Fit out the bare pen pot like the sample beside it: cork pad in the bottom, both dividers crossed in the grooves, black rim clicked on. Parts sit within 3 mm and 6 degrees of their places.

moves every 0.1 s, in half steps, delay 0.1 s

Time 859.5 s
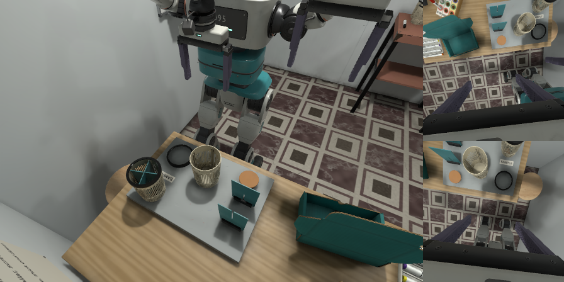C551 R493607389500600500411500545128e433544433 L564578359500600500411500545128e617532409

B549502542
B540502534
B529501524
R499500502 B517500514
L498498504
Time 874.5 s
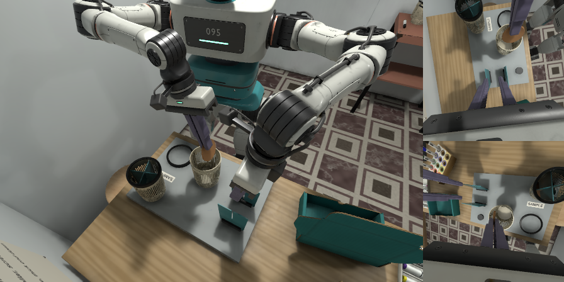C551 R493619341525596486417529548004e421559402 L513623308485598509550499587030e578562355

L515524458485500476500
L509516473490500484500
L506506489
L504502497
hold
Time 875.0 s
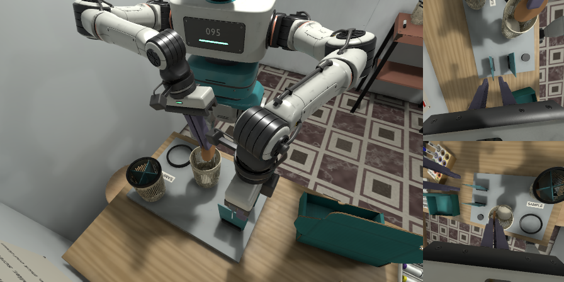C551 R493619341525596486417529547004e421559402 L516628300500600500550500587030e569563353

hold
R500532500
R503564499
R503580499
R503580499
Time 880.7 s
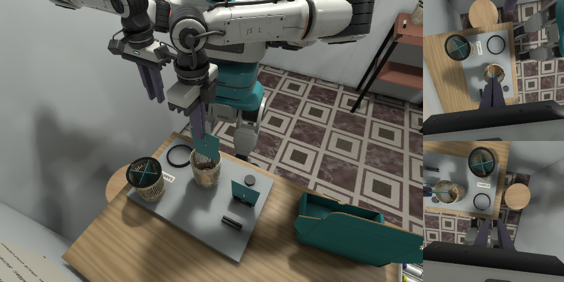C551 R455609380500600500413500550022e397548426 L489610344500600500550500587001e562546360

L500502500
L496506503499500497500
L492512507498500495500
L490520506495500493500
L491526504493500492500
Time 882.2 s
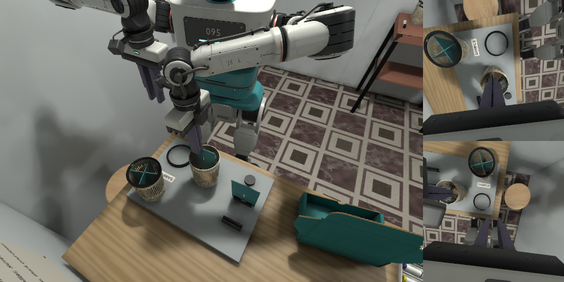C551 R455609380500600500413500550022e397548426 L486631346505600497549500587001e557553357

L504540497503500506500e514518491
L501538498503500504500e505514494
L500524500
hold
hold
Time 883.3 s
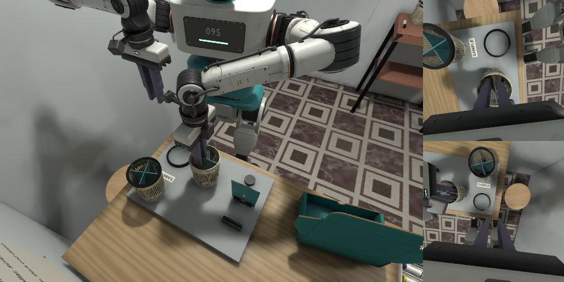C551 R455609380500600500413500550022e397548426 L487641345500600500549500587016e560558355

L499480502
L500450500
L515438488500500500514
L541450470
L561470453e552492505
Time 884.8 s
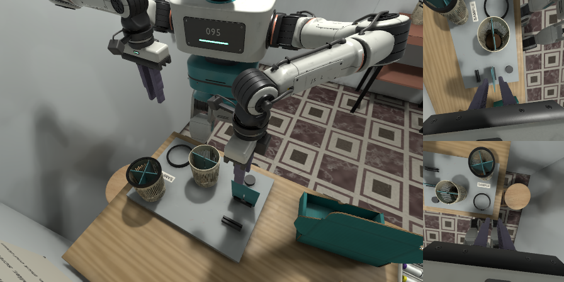C551 R455609380500600500413500550022e397548427 L516627323500600500550500587030e583557358

L499518502
L497550501
L497568501500498500500
L499566502
L499546502e500514496
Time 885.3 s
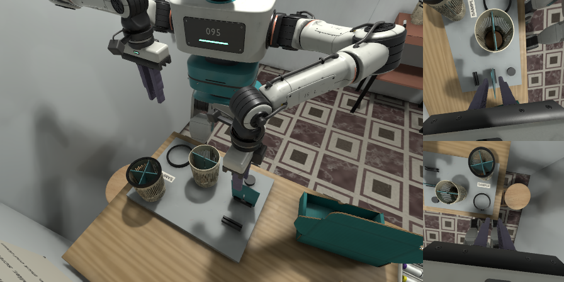C551 R455609380500600500413500550022e397548426 L516638323500600500549500587030e583561356

L500520500e498502499
hold
L500500500
L500500500500500500470
hold
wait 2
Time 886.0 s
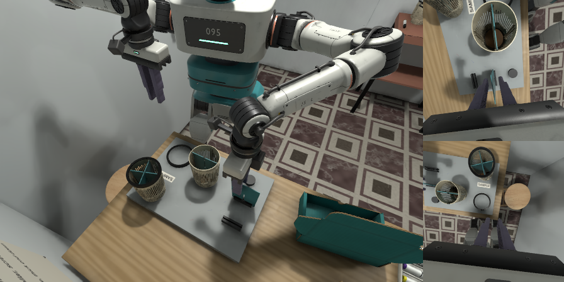C551 R455609380500600500413500550022e397548426 L516642323500600500549500587030e583563356

hold
hold
L500486500
L500460500500496500500
L500446500500488500500
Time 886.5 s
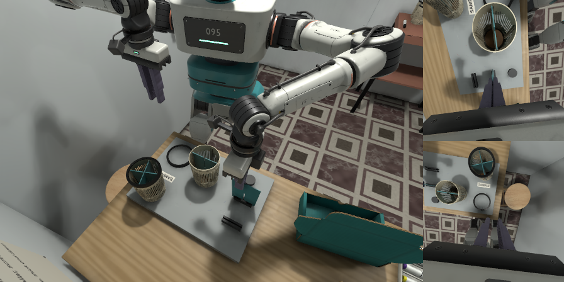C551 R455609380500600500413500550022e397548426 L516640323500600500548500587001e583562356

L500446500500476500500
L500452500500468500500
L500454500500466500500e497472510
L500454500500464500500
L500454500500464500500
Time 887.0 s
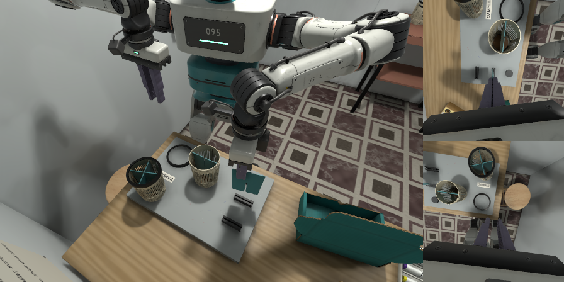C551 R455609380500600500413500550022e397548426 L516626323500600500525500597001e583556358

L499458502500466500500
L496460503500466500500
L493464505500466500500
L489468508500466500500e487478507
L484472510500466500500e485478508
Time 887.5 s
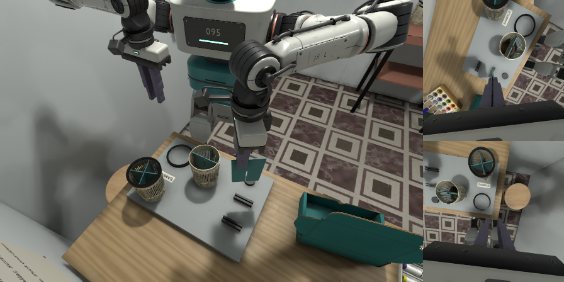C551 R455609380500600500413500550022e397548426 L514614325500600500488500599001e581549360

L480478512500466500500e483480507
L478486516502466501500
L476490517502464501500
L470492518500464500500
L466496523500466500500
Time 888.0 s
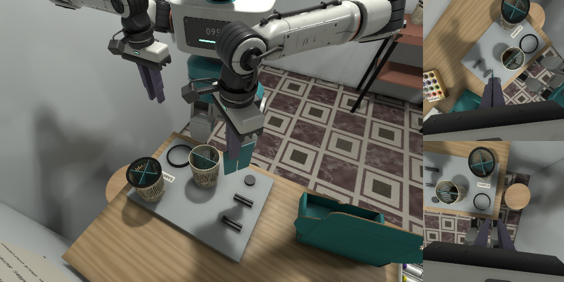C551 R455609380500600500413500550022e397548426 L509611328500600500459500591001e577546361

L465500524500466500500
L465502524500466500500e472484506
L463502523500466500500
L463500523500466500500
L465500524502466501500
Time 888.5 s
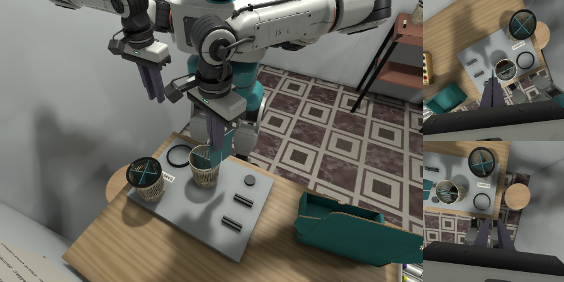C551 R455609380500600500413500550022e397548426 L499610335500600500431500573001e569542363

L466502523501466503500
L469502520499468502500
L474500516500474500500
L483500511500484500500e483490507
L493500505
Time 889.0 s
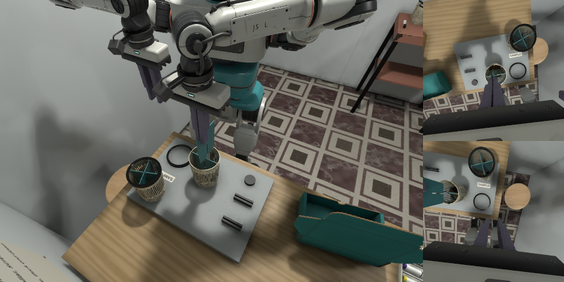C551 R455609380500600500413500550022e397548426 L490611340500600500414500551001e562540364

hold
hold
L496506498503500499500
L492514498506500497500
L493520496507500495500
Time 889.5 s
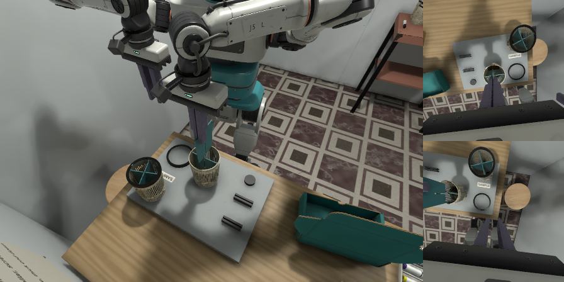C551 R455609380500600500413500550022e397548426 L489612341500600501413500549001e561540364

L497526494510500494500
L497534494509500496500
L495542493507500495500
L497542494506500497500
L498536495504500497500
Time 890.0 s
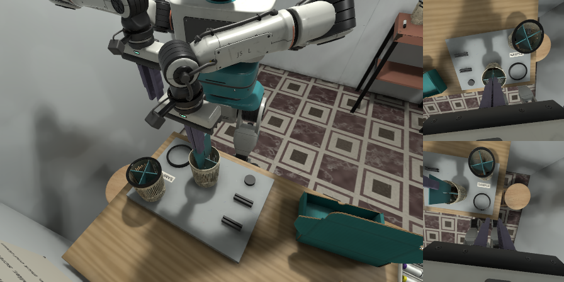C551 R455609380500600500413500550022e397548426 L488621339505599509413500549001e554546361

L498526495e490508497
L497518496500500500500
L498512499
L500512500497500501500
L502510501496500503500
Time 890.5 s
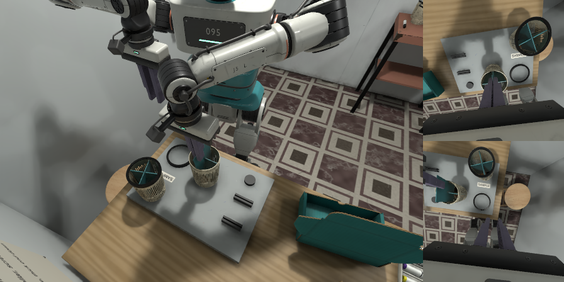C551 R455609380500600500413500550022e397548426 L488627338506599511413500549001e552549359

L502508501495500504500
L501510503495500504500
L501512503496500503500
L500508500497500501500
hold
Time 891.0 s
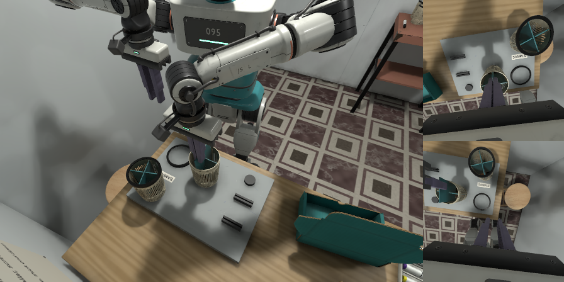C551 R455609380500600500413500550022e397548426 L488630339503600507413500549001e555549359

hold
L499500502
hold
L500502500
L502508501497500501500
L503516504495500502500
L503524504494500503500
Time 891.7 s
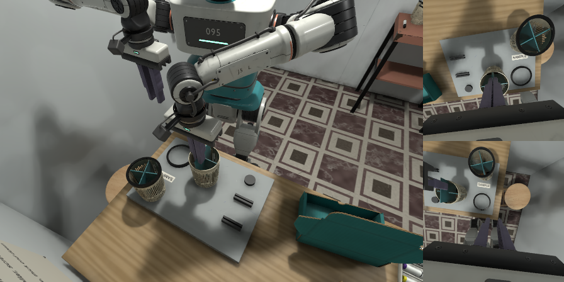C551 R455609380500600500413500550022e397548426 L488632339503600504413500550001e556549359

L503530504494500503500
L503540504495500504500e505502498
L501542503496500503500e502506496
L500526500e499506497
Le501504498
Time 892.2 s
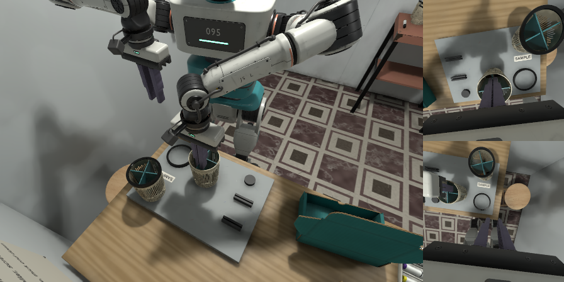C551 R455609380500600500413500550022e397548426 L488640340500600500413500549001e558550358

hold
hold
L500502500500500500515
hold
hold
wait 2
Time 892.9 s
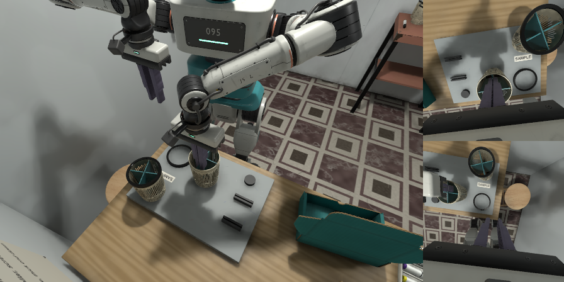C551 R455609380500600500413500550022e397548426 L488640340500600500413500549016e558551358

L500500500
L500482500
L500450500
L514432491
L538434479e538472513
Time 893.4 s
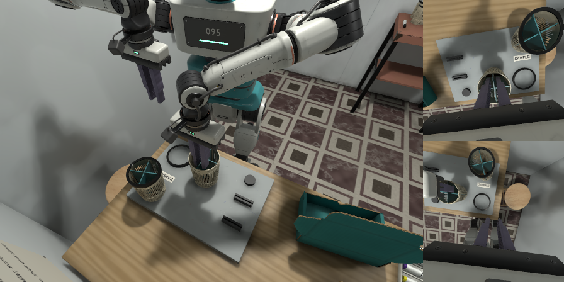C551 R455609380500600500413500550022e397548426 L488636340500600500413500549016e559549359

L560446468500500500500
L575458460
L580466459
L581468457e558496510
R509508487500500500540 L580470456e553498512
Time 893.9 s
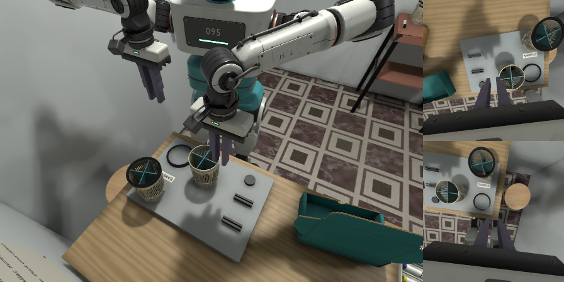C551 R455609380500600500413500550022e397548426 L507621330499600500413499550016e577545362

R526520464500500500540 L580468456e548500512
R540536446500500500540 L582470455e545502513
R545550440500500500540 L582470455e542504511
R538566450498500499540 L580468456e536506510
R525582466498500499540 L579468458e529504509
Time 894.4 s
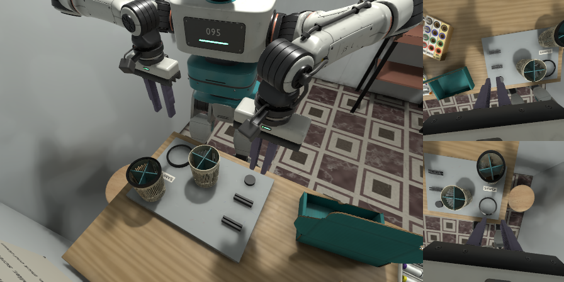C551 R463616370500600501413499550052e404550417 L527613319499600500413499550016e587545364

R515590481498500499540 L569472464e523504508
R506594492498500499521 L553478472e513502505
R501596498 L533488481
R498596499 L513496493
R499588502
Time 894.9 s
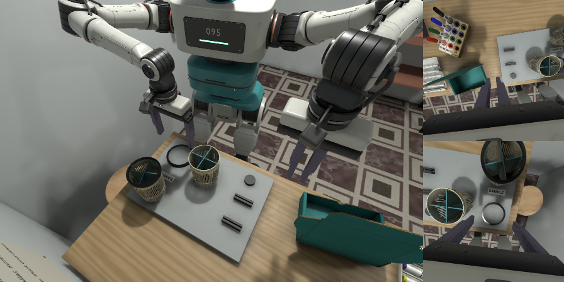C551 R467641365500600500413500550112e407561409 L543606310499600500413499550016e593547366

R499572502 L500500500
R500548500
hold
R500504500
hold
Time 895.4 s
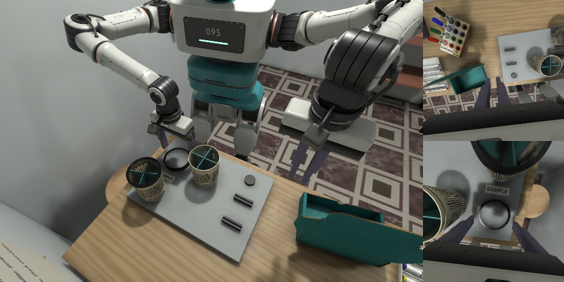C551 R467657365500600500413500550112e407570407 L544606310500600500413500550016e593547366

hold
R487498477
R473498457
R471500453
R475500457e511500492
